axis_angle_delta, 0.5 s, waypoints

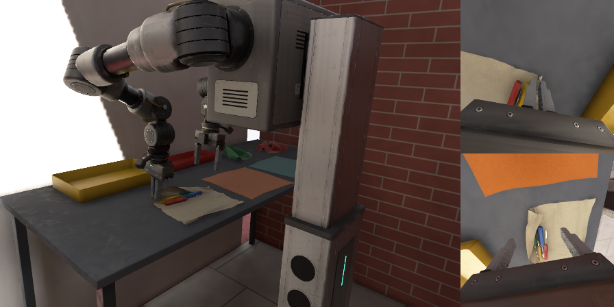R 398 -109 112, 0 14 -99, -100 0 0, 91. L 437 92 38, 12 0 -99, 99 0 12, 7. Base. Camera -392 718 448, 62 -75 -25, -76 -64 4

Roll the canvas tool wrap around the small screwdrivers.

right position: -0.1 0.0 0.1; rotation: -0.10 -0.82 -0.56 0.1
left position: -1.8 0.0 0.8; rotation: 0.06 -1.00 0.00 5.9; gripper: 0.5
base: 0.0 0.0 -0.1
